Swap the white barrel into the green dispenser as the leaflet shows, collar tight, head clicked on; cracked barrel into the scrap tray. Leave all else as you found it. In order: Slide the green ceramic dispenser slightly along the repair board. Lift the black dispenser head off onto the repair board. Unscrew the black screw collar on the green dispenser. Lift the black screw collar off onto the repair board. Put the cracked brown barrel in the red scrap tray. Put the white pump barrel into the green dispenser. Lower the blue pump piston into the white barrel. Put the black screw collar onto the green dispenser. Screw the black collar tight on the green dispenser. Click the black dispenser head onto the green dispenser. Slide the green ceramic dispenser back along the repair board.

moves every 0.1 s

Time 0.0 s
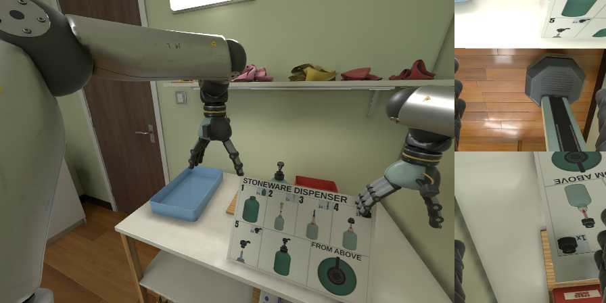C520 R611578341500600501410500544126t500425645i523574647m500574647r477574647e587513269 L493556365500600500590500456126t500576645i523426647m500426647r477426647e447492304 E526520

R499500498 L500499499
E490509
R500500498 E464529
E432555
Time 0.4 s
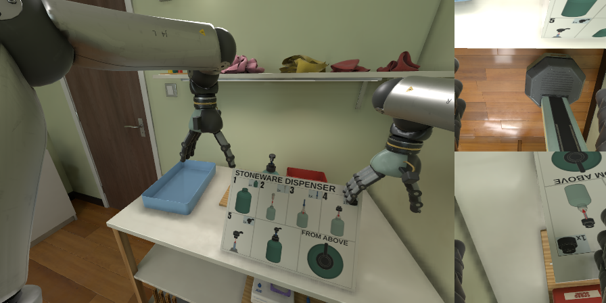C524 R602577350500600500407500536126t500425645i523574647m500574647r477574647e584512276 L482554364500600500593500463126t500576645i523426647m500426647r477426647e441490300 E521524

E406576
E399582
E412571
E443546
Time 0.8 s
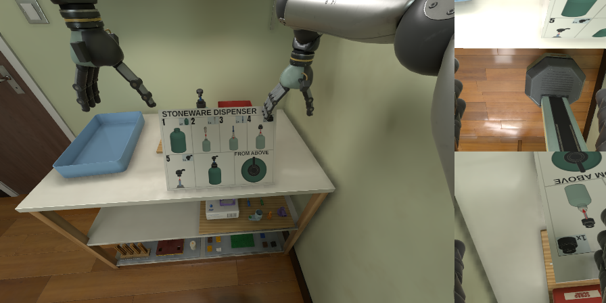C543 R546570381500600500400500497126t500425645i523574647m500574647r477574647e558505306 L430547348500600500600500503126t500576645i523426647m500426647r477426647e418483272 E498543

hold
hold
hold
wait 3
E498499
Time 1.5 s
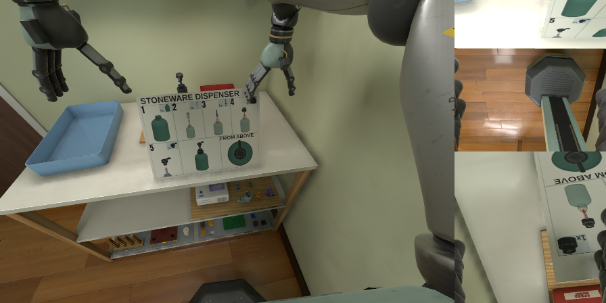C546 R537569384500600500400500491126t500425645i523574647m500574647r477574647e554504310 L423546344500600500600500509126t500576645i523426647m500426647r477426647e415482268 E494546

E483491
E461479
E444469
E446470
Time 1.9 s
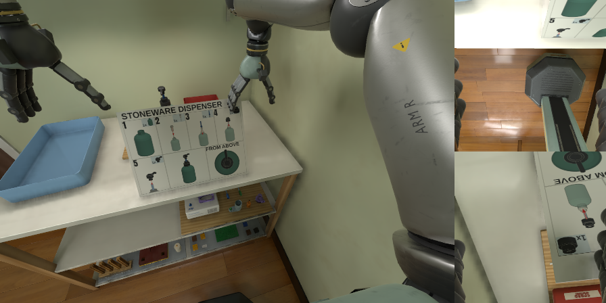C542 R517570387500600500402500478126t500425645i523574647m500574647r477574647e543506316 L409548332500600500598500522126t500576645i523426647m500426647r477426647e411484256 E487542

hold
hold
hold
hold
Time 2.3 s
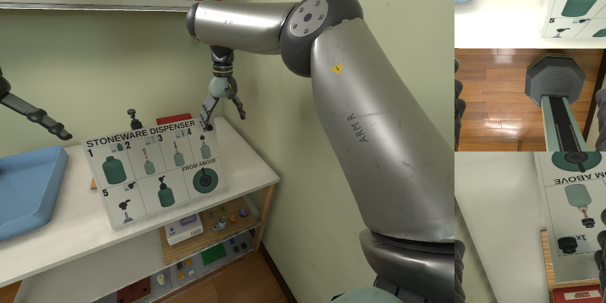C538 R497572387500600500406500466126t500425645i523574647m500574647r477574647e532507320 L397549320500600500594500533126t500576645i523426647m500426647r477426647e408485244 E480538

hold
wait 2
R501498498 L501498498
R501493498e498495501 L501493498e500494503
R501484498e499487501 L501484499e500486503
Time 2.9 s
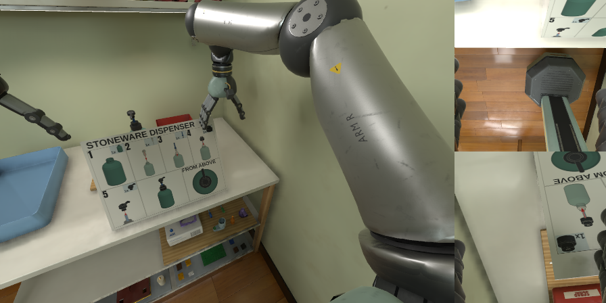C538 R497571387500600500406500466126t500425645i523574647m500574647r477574647e532507319 L397549319500600500594500534126t500576645i523426647m500426647r477426647e409485244 E480538

R501477498e496481500 L501477499e502480504
R502474498e492481499 L501474498e505479505
R501475498e492482499 L501474499e505479505
R500478499e495482500 L501477500e503480505
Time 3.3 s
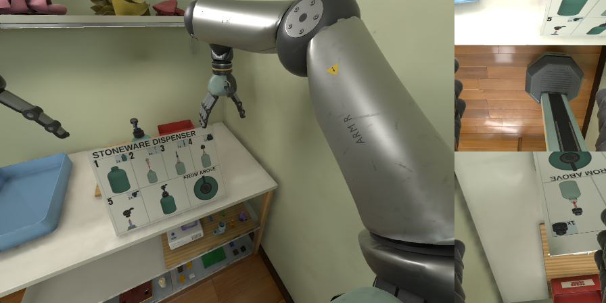C538 R497570387499600500406500466126t500425645i523574647m500574647r477574647e531508319 L397547319500600501594500534126t500576645i523426647m500426647r477426647e410486244 E480538

R501481499e497483501 L501481499e500481504
R502483498e501483503 L501484499e496482502
R502491498e503490504 L501491498e495489502
R501498498
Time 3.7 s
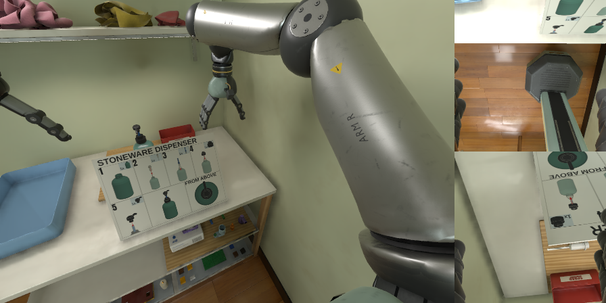C538 R497572387499600500406500466126t500425645i523574647m500574647r477574647e532507320 L397549319500600500594500533126t500576645i523426647m500426647r477426647e408485244 E480538

hold
hold
hold
R504500489
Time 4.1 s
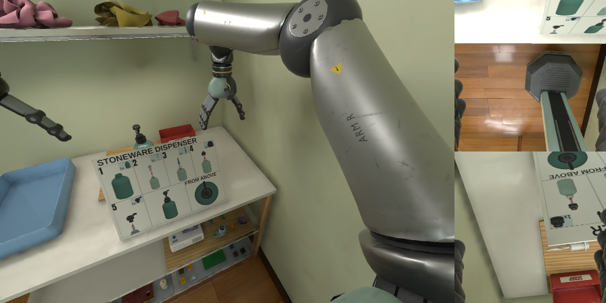C538 R497572387500600500406500466126t500425645i523574647m500574647r477574647e532507320 L397549319500600500594500534126t500576645i523426647m500426647r477426647e408485244 E480538

R507500479e530486497
R509498470e538479491
R510498465e536480488
R508498468e529484489
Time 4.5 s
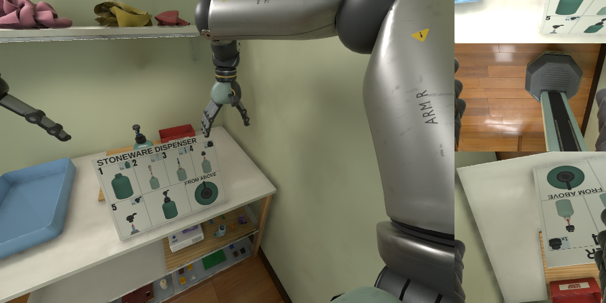C538 R500572374500600501406500466126t500425645i523574647m500574647r477574647e548499316 L397549319500600500594500534126t500576645i523426647m500426647r477426647e408485244 E480538

R505499477e518492493
R503500488
hold
R500500499
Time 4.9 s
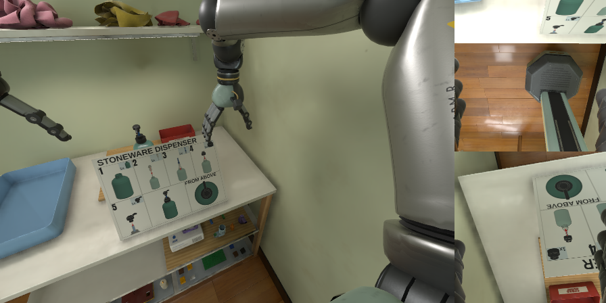C538 R501572370500600500406500466126t500425645i523574647m500574647r477574647e554496314 L397549319500600500594500534126t500576645i523426647m500426647r477426647e408485244 E480538

hold
B500500501
B504500507
B512501518
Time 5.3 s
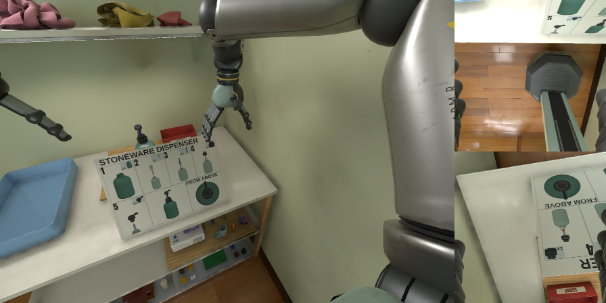C538 R501572370499600500406499466126t500425645i523574647m500574647r477574647e554496315 L397549319500600501594500534126t500576645i523426647m500426647r477426647e408485244 E480538

B520502531
B528502544
B534503554
B540504564
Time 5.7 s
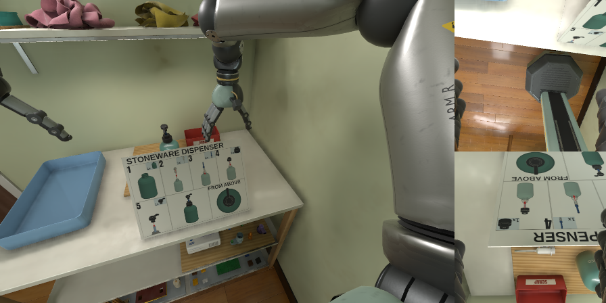C538 R501572371499600500406499466126t500425645i523574647m500574647r477574647e553497315 L397549320500600500594500534126t500576645i523426647m500426647r477426647e408485245 E480538

B543505569
B545505572
B547506576
L499500499 B546505574
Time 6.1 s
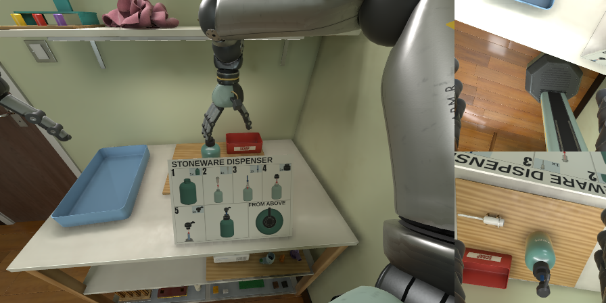C538 R501572370499600500406499466126t500425645i523574647m500574647r477574647e553496314 L397549319500600500594500534126t500576645i523426647m500426647r477426647e408485244 E480538

B543505570
R501498497 B541505566
B535504557
B530503548
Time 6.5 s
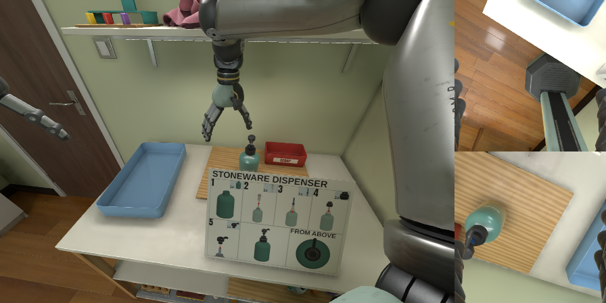C538 R501572370500600500406500466126t500425645i523574647m500574647r477574647e557496311 L397549319500600500594500534126t500576645i523426647m500426647r477426647e410485243 E480538

B522502535
B514501523
B506500510
hold
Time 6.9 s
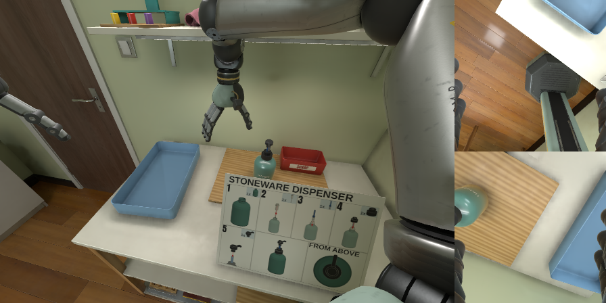C538 R502572370500600500406500466126t500425645i523574647m500574647r477574647e555496313 L397549319500600500594500533126t500576645i523426647m500426647r477426647e409485243 E480538

hold
hold
hold
hold
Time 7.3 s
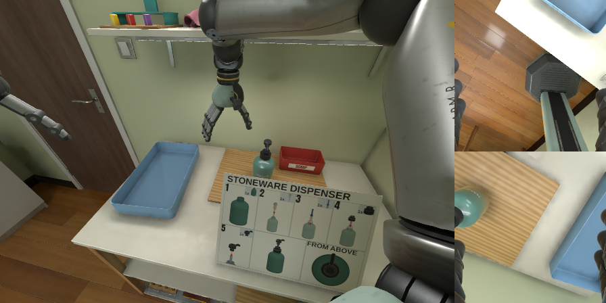C538 R501572370499600500406500466126t500425645i523574647m500574647r477574647e554496314 L397549320500600501594500534126t500576645i523426647m500426647r477426647e408485244 E480538

hold
hold
hold
Ri500502499r500502499
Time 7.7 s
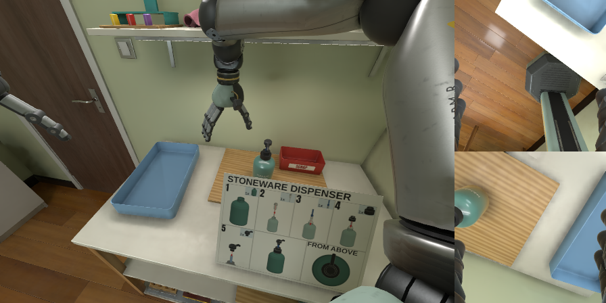C538 R501572370500600500406500466126t500425645i523574647m500574647r477574647e554496314 L397549319500600500594500534126t500576645i523426647m500426647r477426647e408485244 E480538

Ri500509496r500509496
Ri500514493r500514493
Ri500522487r500522487
hold
